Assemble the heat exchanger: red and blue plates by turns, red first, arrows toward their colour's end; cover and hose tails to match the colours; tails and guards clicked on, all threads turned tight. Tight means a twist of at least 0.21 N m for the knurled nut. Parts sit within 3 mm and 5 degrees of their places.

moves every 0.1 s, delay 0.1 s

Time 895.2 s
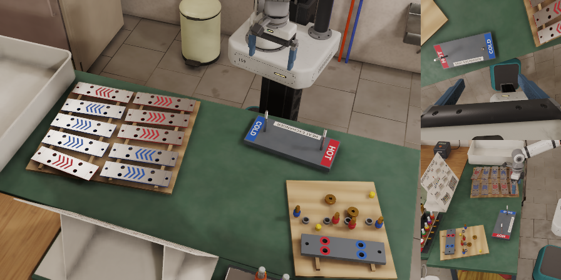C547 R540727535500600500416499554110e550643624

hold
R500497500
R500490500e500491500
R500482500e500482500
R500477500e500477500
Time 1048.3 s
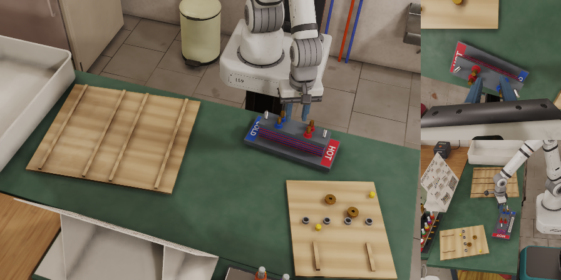C547 R560754497500600500402500478038e548638567

R528534441499453500500
R528542441499453500500
R527543442499453500500
R525541447499457499500
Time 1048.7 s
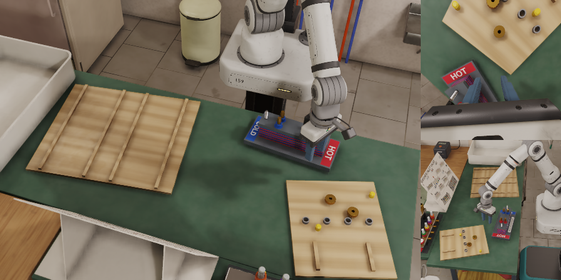C547 R573770470499600501444500417040e556654541

R522536454499463499500
R515524469499475500500
R507513483499486500500
R502504494
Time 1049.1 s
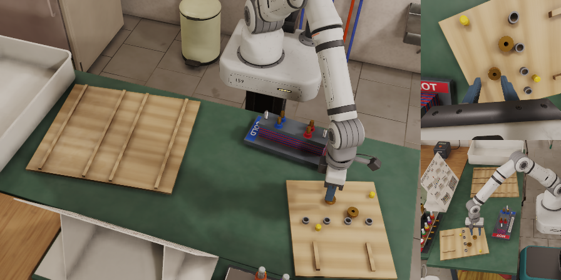C547 R579781456499600501479501402040e561666529

hold
hold
hold
hold
hold
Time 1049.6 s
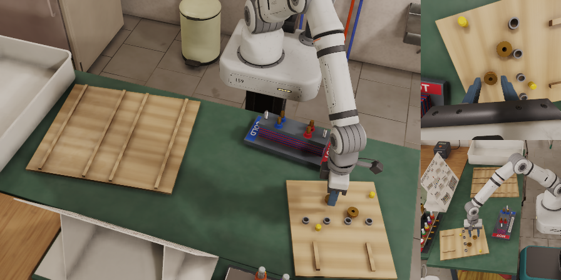C547 R579781456500600500481500402040e561667529

R500504500
R500509500
R499511500500499500500
R500509500
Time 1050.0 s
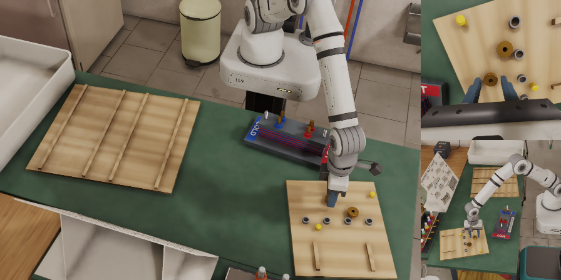C547 R579784456500600500481500402040e561668528

R500505500
hold
hold
R500500501500500500473
hold
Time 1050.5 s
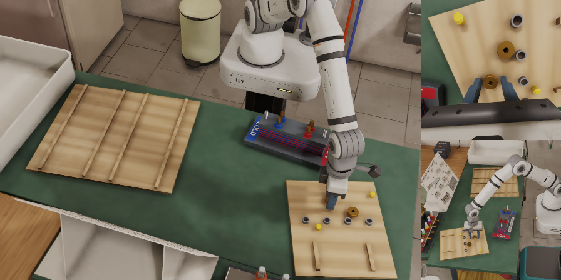C547 R579786456500600500482500402040e561669527

R500500500
hold
hold
hold
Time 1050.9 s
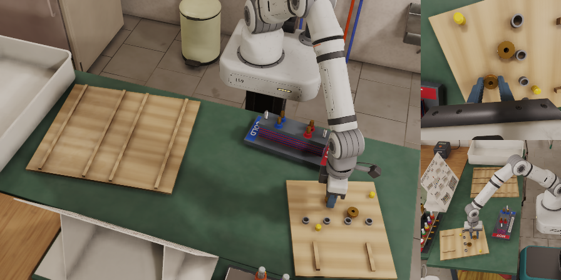C547 R579786456500600500482500402028e561669527

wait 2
R500496500
R500491501
R500479504500497500500
R500468509500491500500
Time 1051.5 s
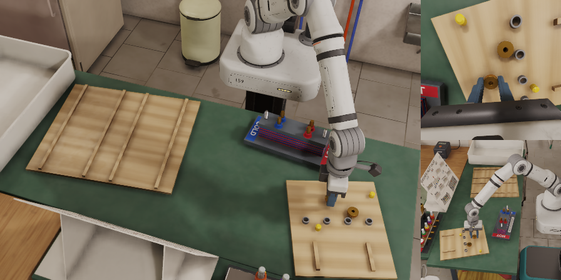C547 R579780456500600500485500401028e561667529

R500457519500477500500
R500454531500464500500
R500457539500455500500
R500464543500450500500
